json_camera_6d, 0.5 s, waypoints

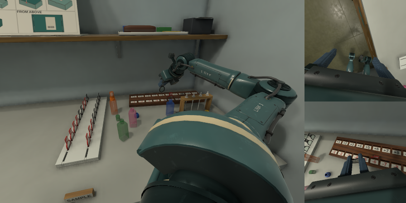R 55 -97 716, -39 33 86, 83 -27 48, 19. L -518 166 32, 0 87 49, 39 -45 80, 110. Base. Head -67 29. Camera 406, 0 -87 -49
{"right": {"position": [0.055, -0.097, 0.716], "rotation": [-0.388, -0.906, 0.169, 0.834, -0.267, 0.484], "gripper": 0.019}, "left": {"position": [-0.518, 0.166, 0.032], "rotation": [-0.920, -0.192, 0.342, 0.392, -0.449, 0.803], "gripper": 0.110}, "base": [0.000, 0.000, 0.000], "head": [-1.166, 0.509]}

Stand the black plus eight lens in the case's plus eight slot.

{"right": {"position": [0.172, -0.124, 0.832], "rotation": [-0.153, -0.955, 0.254, 0.974, -0.102, 0.202], "gripper": 0.016}, "left": {"position": [-0.518, 0.165, 0.031], "rotation": [-0.920, -0.192, 0.343, 0.393, -0.449, 0.803], "gripper": 0.110}, "base": [0.000, 0.000, 0.000], "head": [-1.166, 0.509]}
